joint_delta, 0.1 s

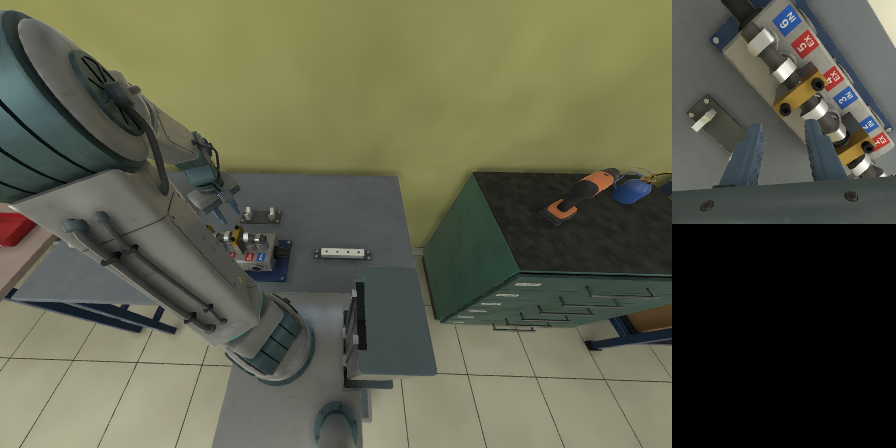R joints 30 10 -32 125 7 46 -31, 248 -323 245, 0 0 -100, 58 81 0, 34. Torso joints 605. Base. Head -89 54. Camera -75 77 766, 1 -58 -81, -100 -2 0

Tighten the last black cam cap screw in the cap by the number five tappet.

R533492536497487506257500 B500500500 E500500
